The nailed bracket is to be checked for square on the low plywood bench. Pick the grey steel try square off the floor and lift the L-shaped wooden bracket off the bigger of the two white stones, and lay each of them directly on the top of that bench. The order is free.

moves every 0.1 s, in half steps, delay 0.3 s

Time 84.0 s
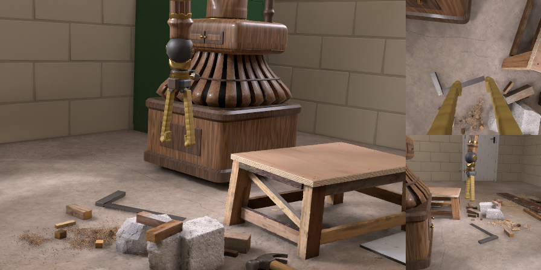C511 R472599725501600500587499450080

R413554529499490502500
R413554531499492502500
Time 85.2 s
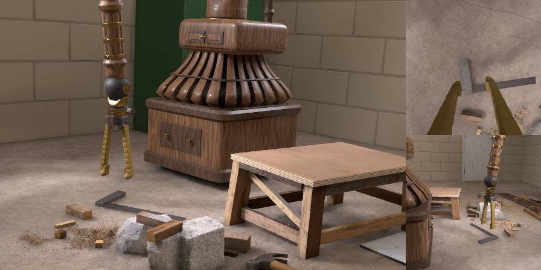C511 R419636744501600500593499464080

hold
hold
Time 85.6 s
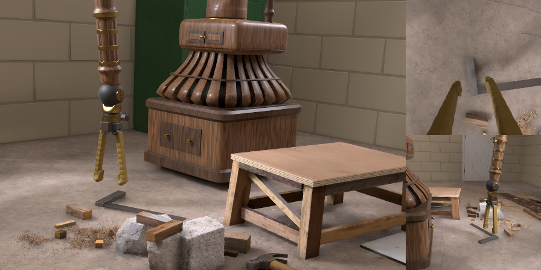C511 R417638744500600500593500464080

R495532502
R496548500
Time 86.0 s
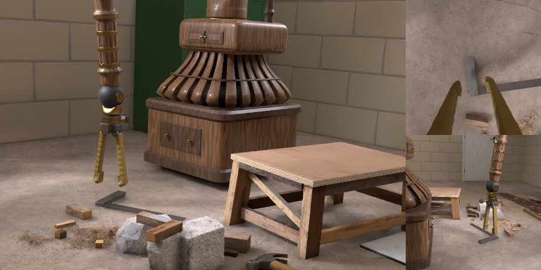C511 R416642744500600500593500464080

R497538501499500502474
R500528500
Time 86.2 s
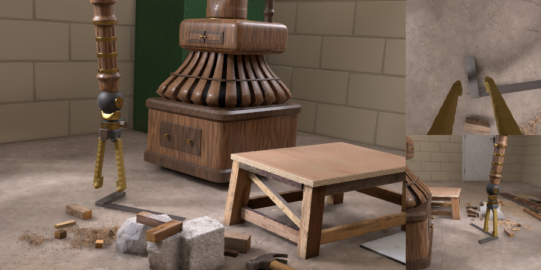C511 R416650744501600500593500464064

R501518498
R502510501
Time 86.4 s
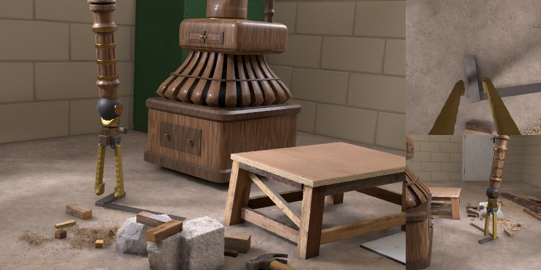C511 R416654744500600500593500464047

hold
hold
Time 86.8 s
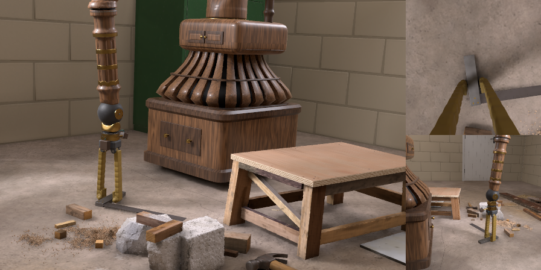C511 R416656744500600500593500464043

R500500500500500500460
hold
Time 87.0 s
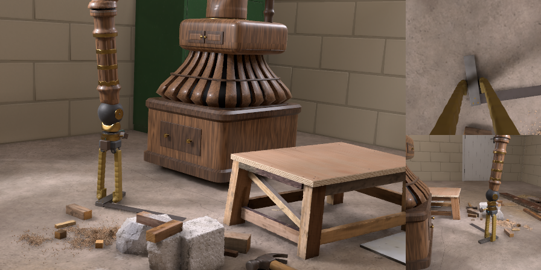C511 R416656744500600500593500464043

R500498500500500500460
hold
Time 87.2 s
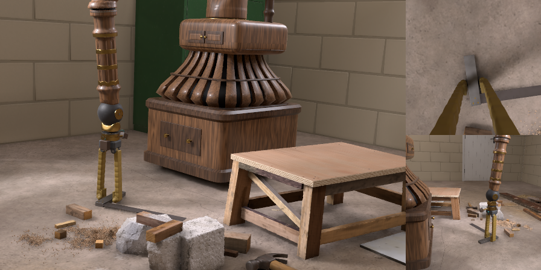C511 R416656744500600500593500464038

hold
hold
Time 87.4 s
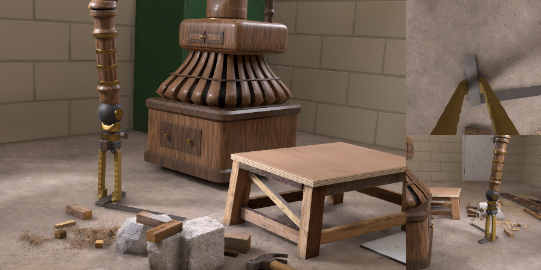C511 R416656744500600500593500464034

hold
hold
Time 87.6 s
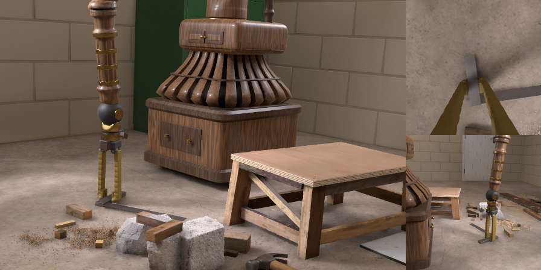C511 R416656744500600500593500464034

R500476500
R501450498
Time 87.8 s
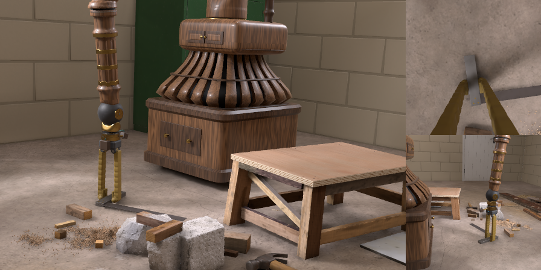C511 R416656744500600500593500464033

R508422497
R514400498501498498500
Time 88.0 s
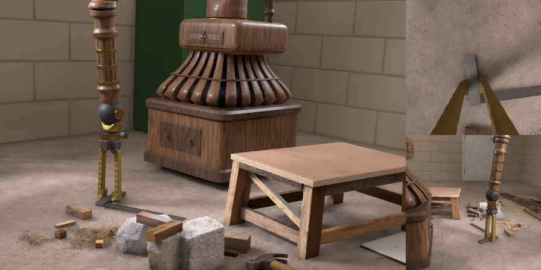C511 R416654744499600500593501464033

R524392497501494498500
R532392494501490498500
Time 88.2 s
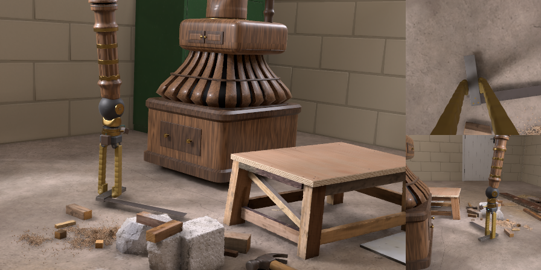C511 R416646744499600500593501464033

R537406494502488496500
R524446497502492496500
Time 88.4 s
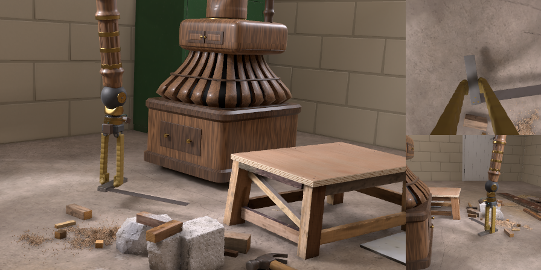C511 R420631744499600499594501467000

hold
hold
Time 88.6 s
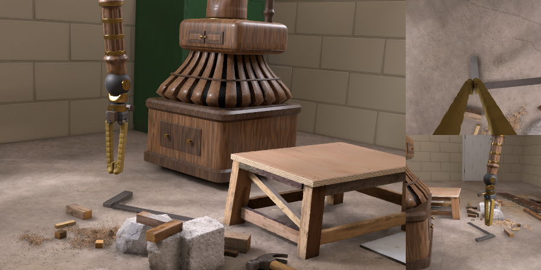C511 R424622743499600499596501471000

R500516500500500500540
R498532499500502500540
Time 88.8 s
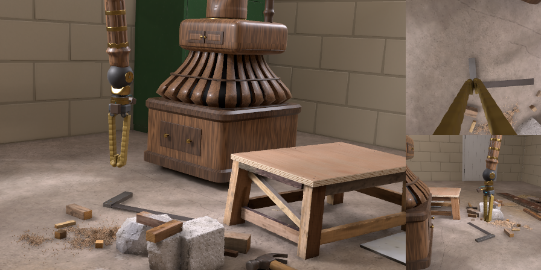C511 R424622743500600500596500472000

R498540499500504500540
R498542499500504500540
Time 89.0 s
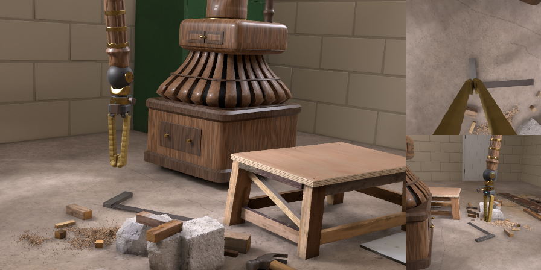C511 R424623743500600500596500472000

R498544499500504500540
R498542499500504500540
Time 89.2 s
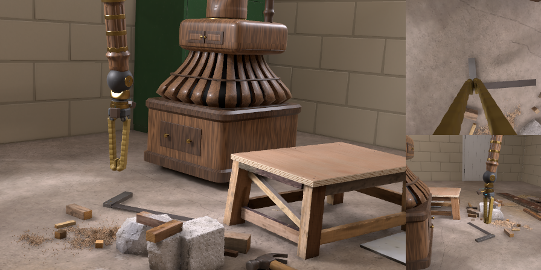C511 R424627743500600500595500470002

R498542499500504500540
R498542499498506499500
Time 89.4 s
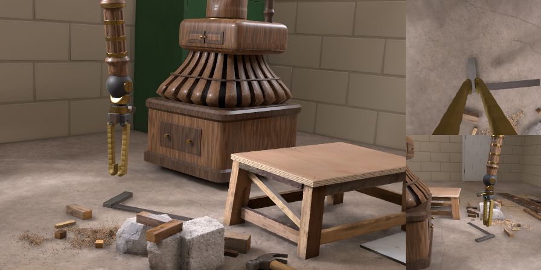C511 R423633743500600500595500468022

R498542499
R498544499499502502500
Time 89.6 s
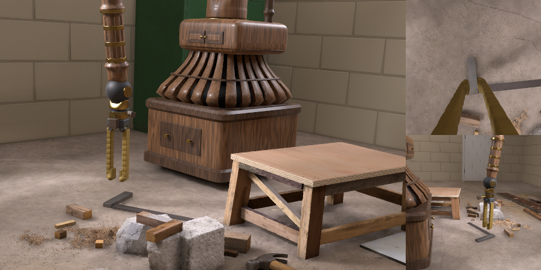C511 R423637743500600501594500467035

R500542500
R500542500
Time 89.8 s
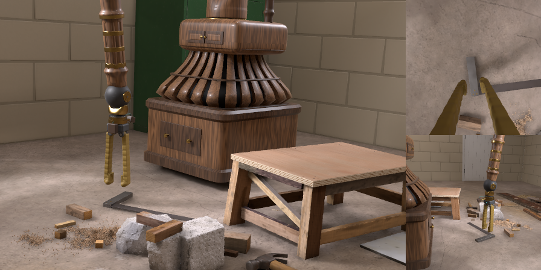C511 R423642743501600500594499465053

R500538500
R500534500500502500485
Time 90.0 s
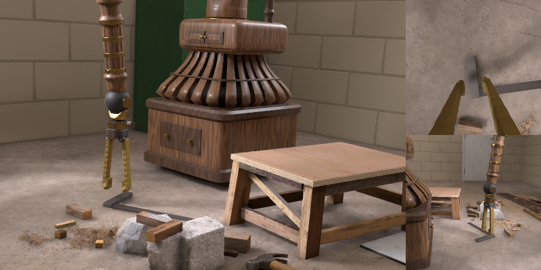C511 R423648743500600500594500465058

R500526500
R500518500
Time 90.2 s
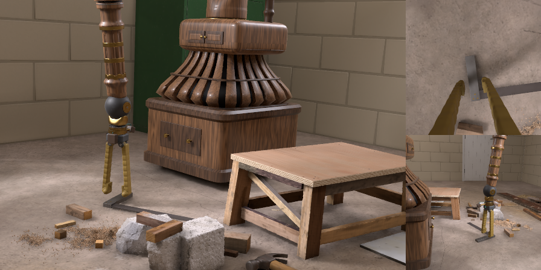C511 R423652743500600500594500465058

R500510500
hold
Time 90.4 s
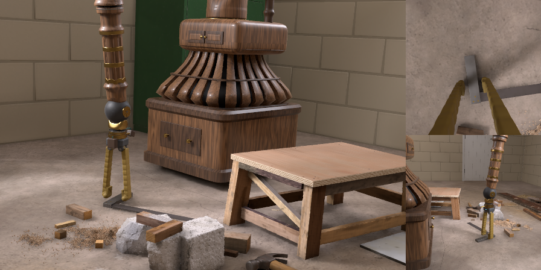C511 R423654743500600501593500464058

hold
R500500500500500500460
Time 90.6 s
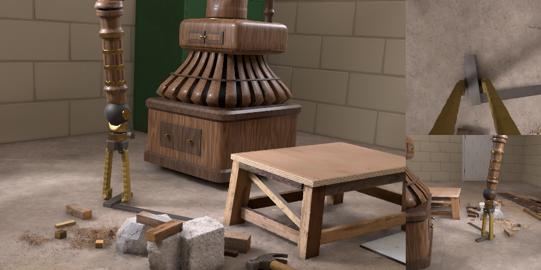C511 R423656743500600500593500464046

R500500500500500500460
R500500500500500500462
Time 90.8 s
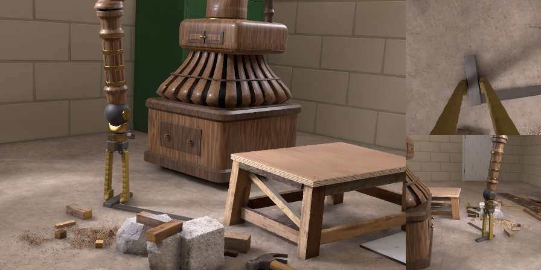C511 R423656743500600500593500464041

hold
hold
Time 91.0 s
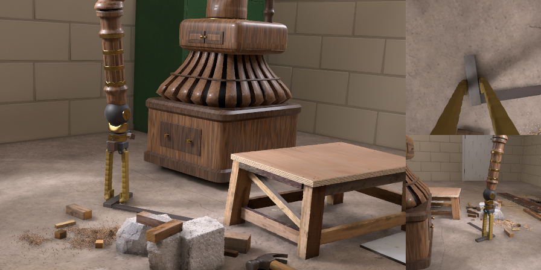C511 R423656743500600500593500464035

hold
hold
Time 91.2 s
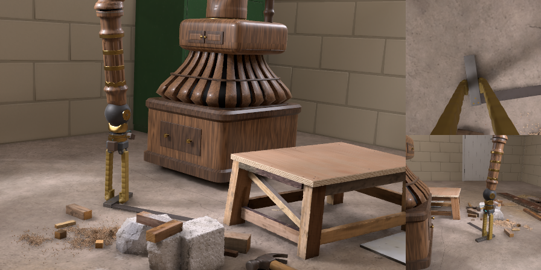C511 R423656743500600500593500464034

hold
hold
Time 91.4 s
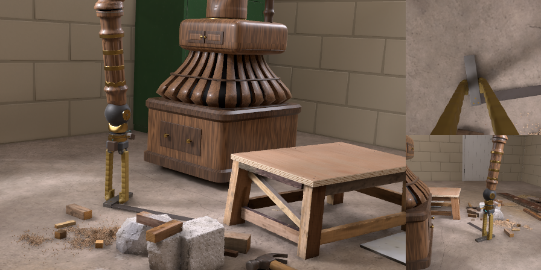C511 R423656743500600500593500464034

hold
R500476500
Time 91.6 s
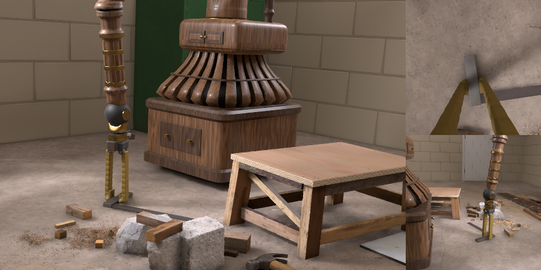C511 R423656743500600500593500464033

R501450498
R505422496
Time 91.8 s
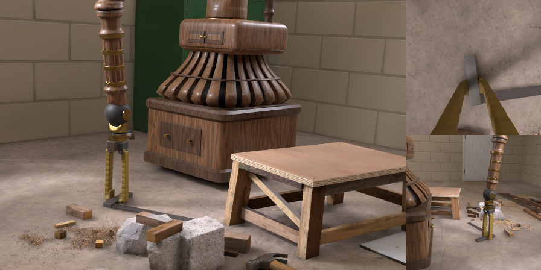C511 R423655743500600501593500464033

R507402495
R513392493
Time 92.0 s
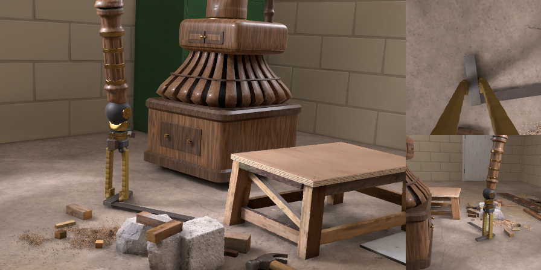C511 R423649743499600500593501464033

R520392488
R526394484
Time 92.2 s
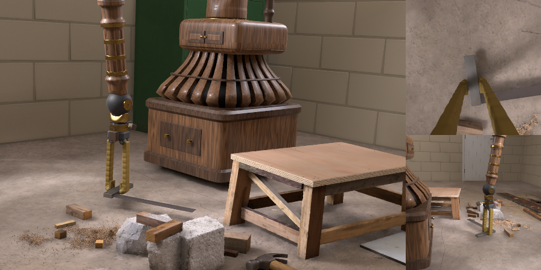C511 R424641742499600500593501464033

R531396480
R538398475
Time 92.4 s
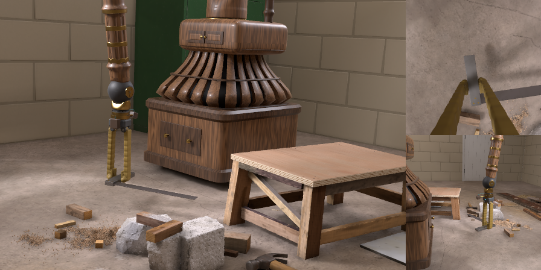C511 R426629741499600500593501464033

R546402472
R551408468
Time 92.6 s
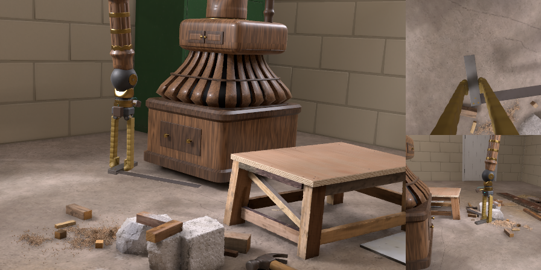C511 R430615738499600500593501464033

R558414463
R565420462
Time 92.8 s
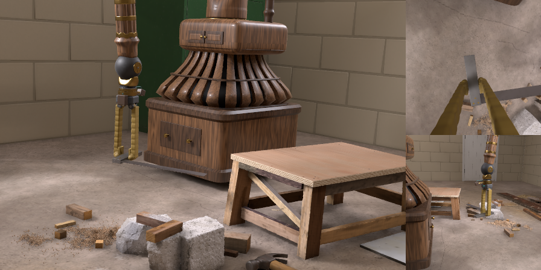C511 R434607736499600500593501464033

R569426459
R575436456
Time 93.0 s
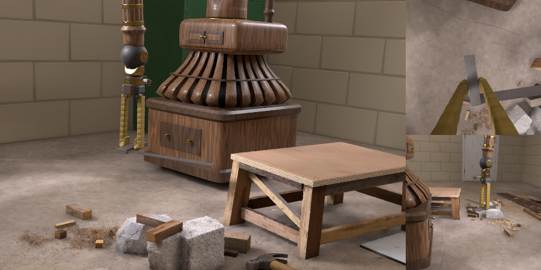C511 R440598732499600500593501464033

R580444451
R584452452
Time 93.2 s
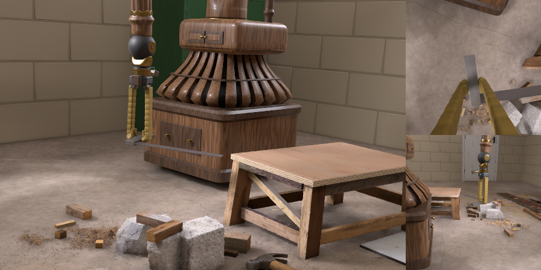C511 R448590728499600500593501464033

R587460451
R591470451498496499500
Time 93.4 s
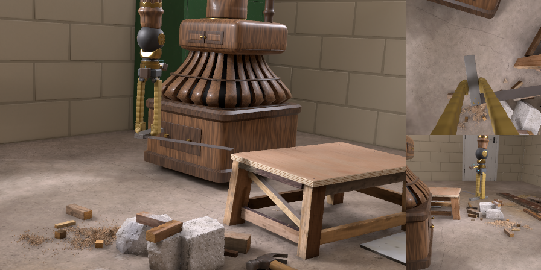C511 R459582721500600500593501464033

R592478449500494500500
R594484450500488500500
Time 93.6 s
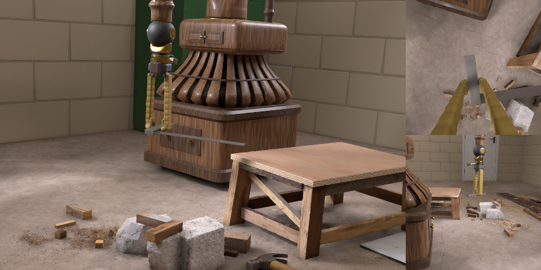C511 R467579717500600501593500464033

R595486448500480500500
R597486449498474499500
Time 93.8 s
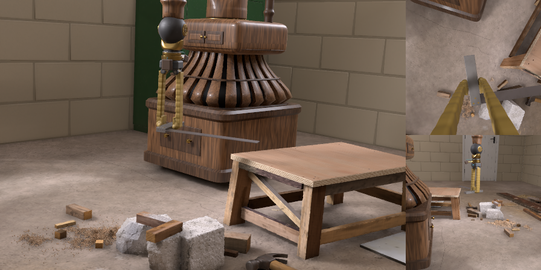C511 R479577711500600501594500467033

R599486450498470499500
R599486450498470499500
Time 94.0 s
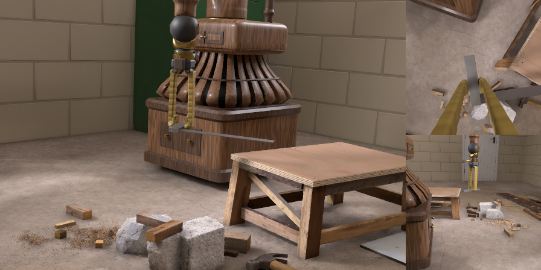C511 R487576706500600501596500473033

R599486450498470499500
R599486450497468496500
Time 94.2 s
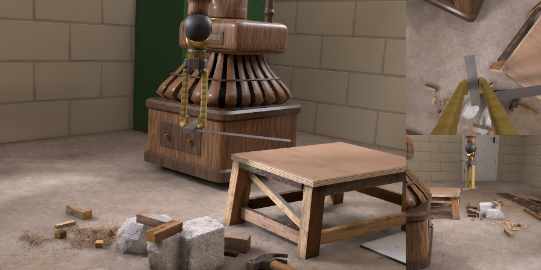C511 R501574700499600501599501488033

R599488453497468496500
R599490453499470497500
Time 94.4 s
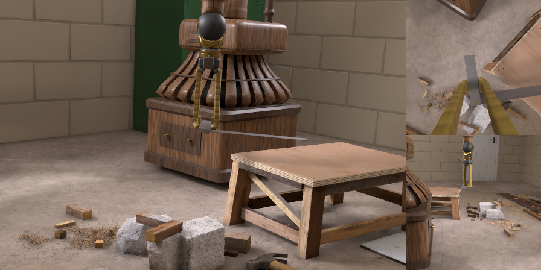C511 R509573696499600501600501496033

R599492453499470497500
R600494455499470497500
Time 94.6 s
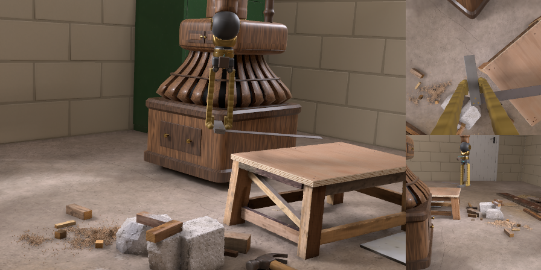C511 R522572690499600501599501512033

R600496455498470495500
R599504457498468495500
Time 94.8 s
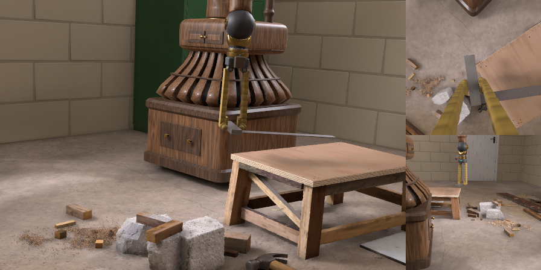C511 R530572686498600501598501520033

R597512456498468495500
R596524460499472497500
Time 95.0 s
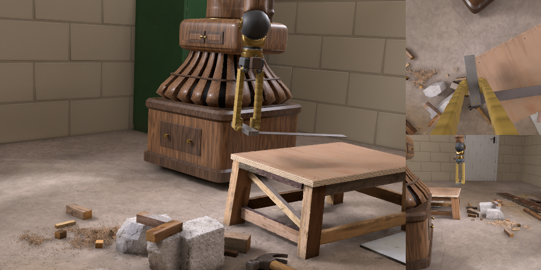C511 R544572680499600501594501535033

R592536462499476497500
R584550469497482496500
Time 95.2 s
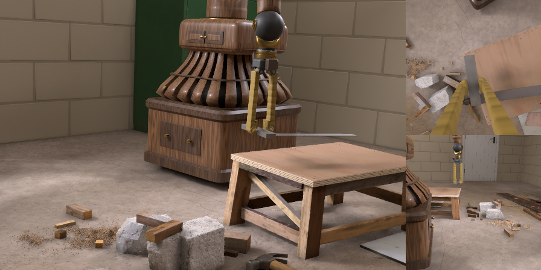C511 R552573676499600501590501544033

R571562476497490496500
R544562485
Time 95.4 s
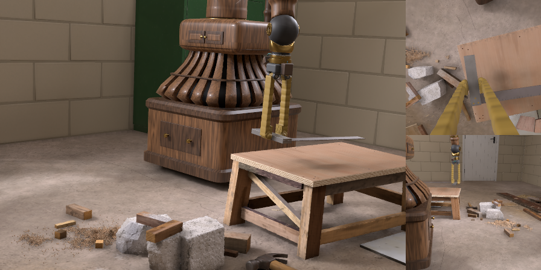C511 R565579671498600501584501554033

R522556493500498496500
R505540498
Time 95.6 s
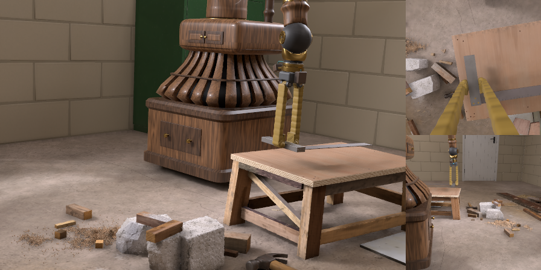C511 R570584669498600500583501556033

R500524500
R499510502
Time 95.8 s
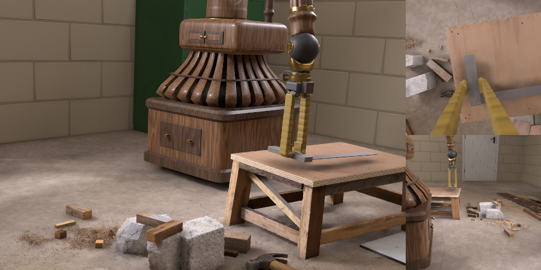C511 R573592668499600501582501557033

hold
hold
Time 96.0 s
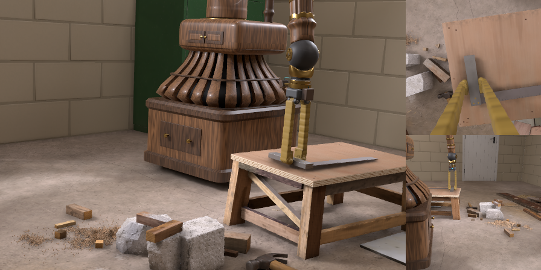C511 R573594668499600500582500557033

hold
R498500499500500500512
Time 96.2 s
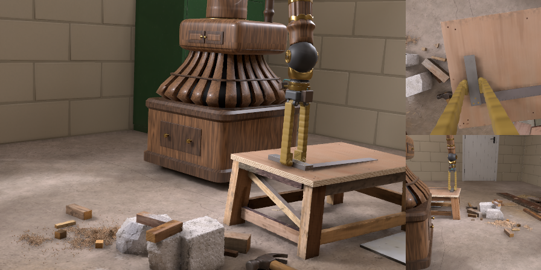C511 R573595668500600500582500557033

hold
hold
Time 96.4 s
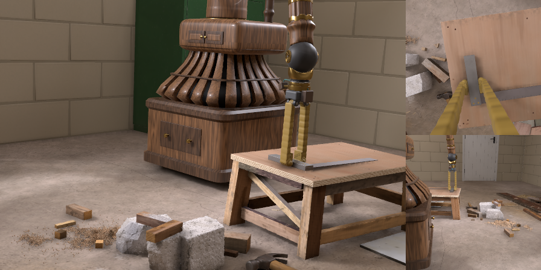C511 R573595668500600500582500557033

hold
hold
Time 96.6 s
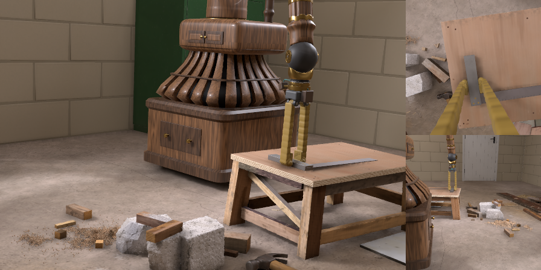C511 R573595668500600500582500557033

hold
hold
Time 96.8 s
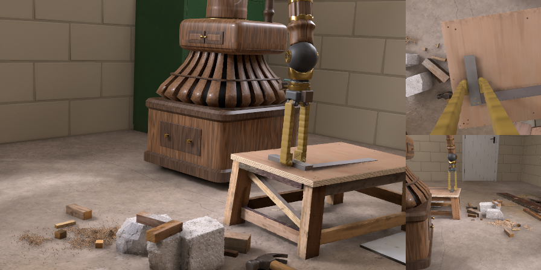C511 R573595668500600500582500557045

hold
R500478500500500500535
